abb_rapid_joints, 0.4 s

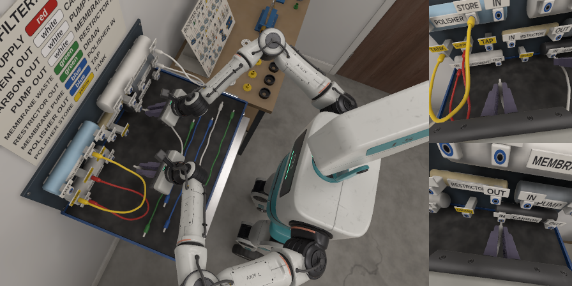R joints 107 18 -114 88 59 -59 -96, 666 -72 66, 71 0 -71, 0 -100 0, 12. L joints 117 36 -119 114 57 -63 -90, 586 149 90, 71 0 -71, 0 -100 0, 12. Torso joints 392. Base. Camera 343 349 1030, 5 -38 -92, -93 -36 10
T_ROB_R: MoveAbsJ [106.6,18.5,-114.1,88.4,59.4,-59.3,-95.6], vmax, fine, tool0;
T_ROB_R: g_MoveTo 11.9;
T_ROB_L: MoveAbsJ [116.8,36.3,-118.7,114.3,56.9,-62.7,-89.6], vmax, fine, tool0;
T_ROB_L: g_MoveTo 12.4;
Set_torso [392.4];
Set_base [0.0,0.0,0.0];

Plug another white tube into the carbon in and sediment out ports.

T_ROB_R: MoveAbsJ [105.7,17.6,-113.9,85.3,60.0,-58.1,-97.6], vmax, fine, tool0;
T_ROB_R: g_MoveTo 0.0;
T_ROB_L: MoveAbsJ [116.8,36.3,-118.7,114.2,56.9,-62.6,-89.7], vmax, fine, tool0;
T_ROB_L: g_MoveTo 0.4;
Set_base [0.2,0.0,0.0];
